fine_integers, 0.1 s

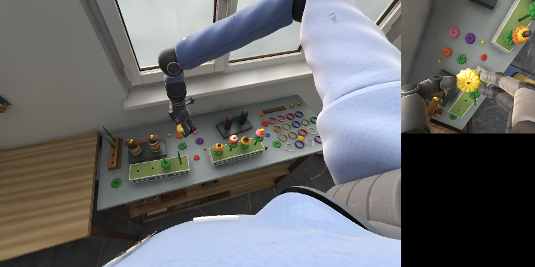R 634 -62 981, 1 1 -100, -91 -42 -1, 44, tips 0 -34 158, 15 33 160, -15 32 160. Base. Head -15 55. Camera 128 -24 1652, 55 -15 -82, -26 -97 0
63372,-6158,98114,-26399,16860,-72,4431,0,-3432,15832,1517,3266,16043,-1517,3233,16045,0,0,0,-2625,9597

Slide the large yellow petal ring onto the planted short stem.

59894,-1457,97797,-26409,16847,43,2933,0,-3156,15750,1517,3021,15991,-1517,3008,15996,1,1,2,-2601,9588
